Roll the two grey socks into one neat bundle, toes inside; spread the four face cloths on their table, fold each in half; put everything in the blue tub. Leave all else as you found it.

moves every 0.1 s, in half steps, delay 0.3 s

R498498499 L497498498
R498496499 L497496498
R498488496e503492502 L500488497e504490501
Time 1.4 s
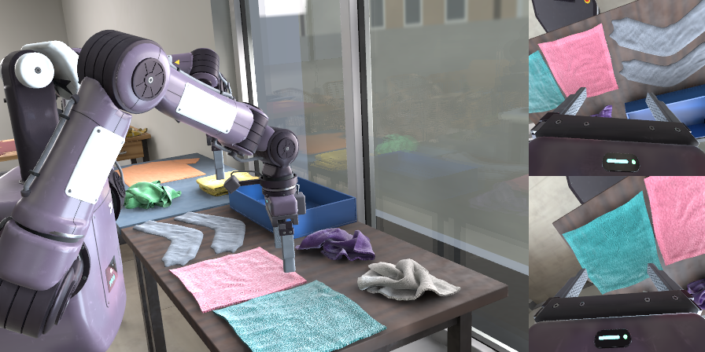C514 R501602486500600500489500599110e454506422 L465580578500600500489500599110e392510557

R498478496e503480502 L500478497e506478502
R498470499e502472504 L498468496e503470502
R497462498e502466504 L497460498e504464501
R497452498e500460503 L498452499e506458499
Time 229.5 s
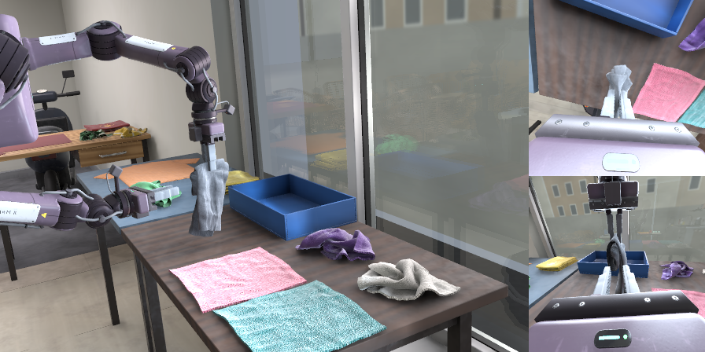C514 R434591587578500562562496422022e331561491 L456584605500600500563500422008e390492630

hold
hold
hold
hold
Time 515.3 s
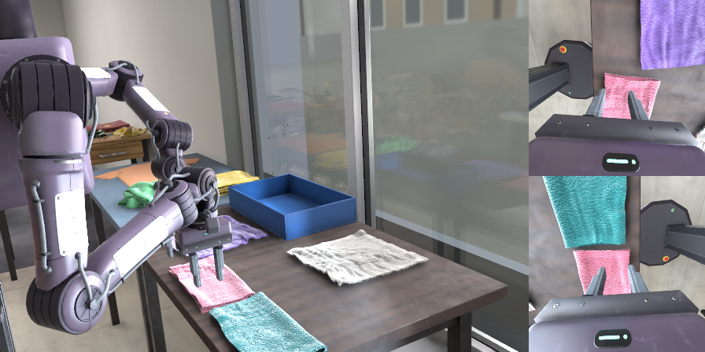C514 R461622511500600500410500455040e417589434 L439622555500600500590500545040e403518610

R549502511 L549500508
R565502513 L566502508
R579502513 L579504510e544498473
R588504515 L588504512e548498468
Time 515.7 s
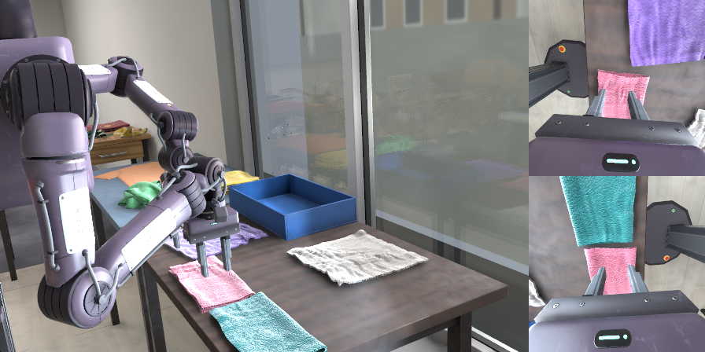C514 R466619513500600500410500455040e420590439 L444619557500600500589500545040e404516609

R594504517 L595502512e553500462
R599504517 L599502513
R600504518 L601504511
R599506517 L599506510
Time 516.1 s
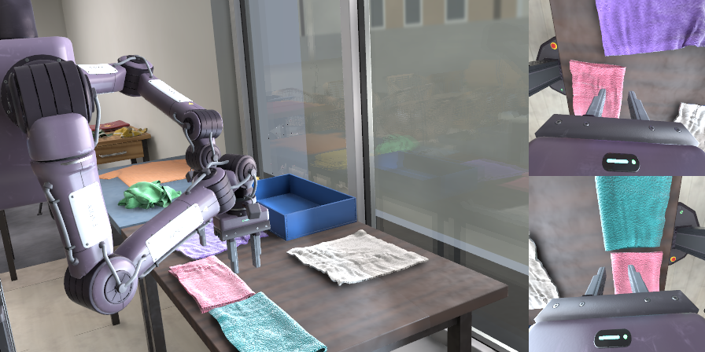C514 R483620516500600500411500455040e427589449 L461620560500600500590500545040e413516604

R595504515 L595504512
R587504513 L588504512
R575504512 L575504510
R565504510 L566504508
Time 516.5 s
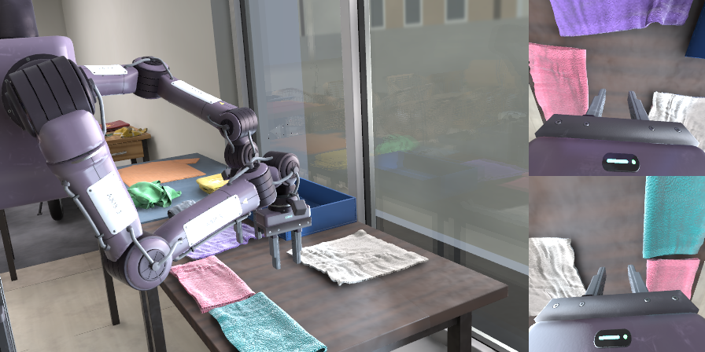C514 R505621521499600500411499455040e440585460 L484621563500600500590501544040e425518593

R553504509 L553506509
R544504507 L542506506
R535506506 L535504506
R529506504 L528504506
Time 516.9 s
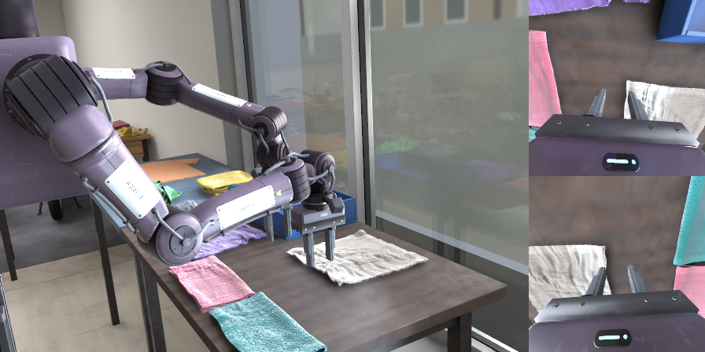C514 R521623524499600500411499455040e452578467 L500622565500600500590501544040e435521579

R516502502 L516502502
hold
hold
R496498499
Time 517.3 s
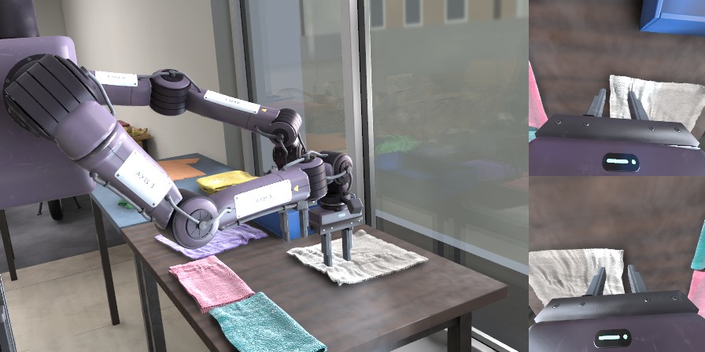C514 R532624526500600500411500455040e459572470 L511624567500600500590500545040e441526565

hold
hold
L491498499
L487496501
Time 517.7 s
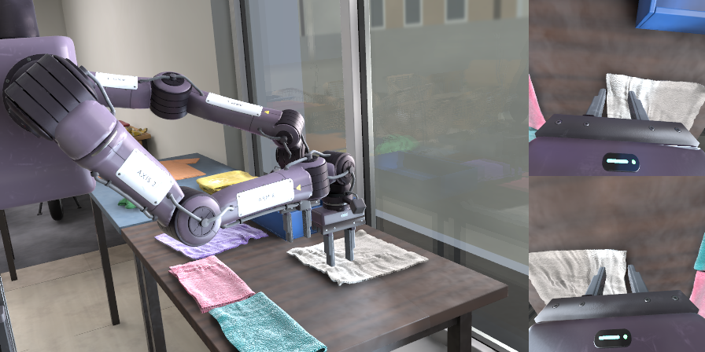C514 R533624526500600500410500455040e460572471 L512624567500600500590500544040e441527563

L487496501
hold
hold
hold
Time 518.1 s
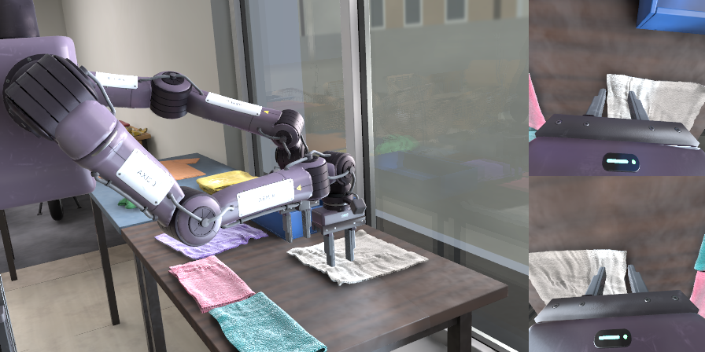C514 R533624526500600500410500455040e460572471 L511624567500600500590500544040e441526565

R502522501 L496522499e505526469
R505544504 L497544500e508548441
R506544502 L497544500e504554436
R503532500 L500530500e499538454
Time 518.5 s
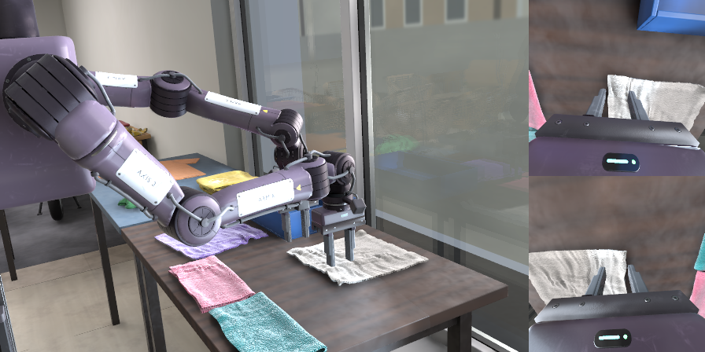C514 R533625526500600500410500455040e460572471 L511625567500600500589500545040e441526565

R498522499 L496520499e498524476
R496512499501500498489 L491510499500500500488e499512492
R494504498500500500500 L487506498e498504503
R491500496500500500490 L482500497501500498490e498498513
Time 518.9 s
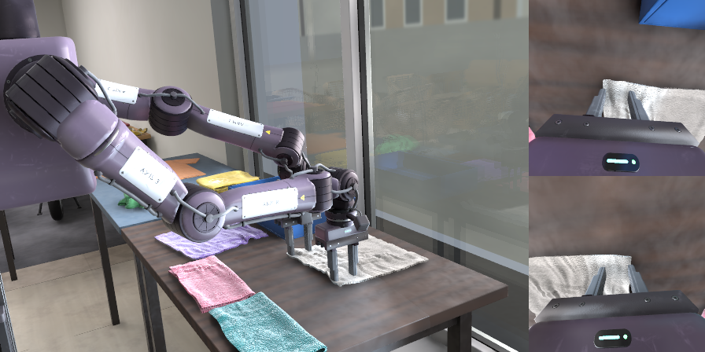C514 R534634526500600500410500455040e462570471 L513634567500600500590500544040e442535555

R486500495 L478502496e499498519
R485500494500500500490 L477500494499500502490e496492522
R486500492500500500490 L477498494499500502490e498494520
R489500495500500500490 L482500494500500500490e498500513
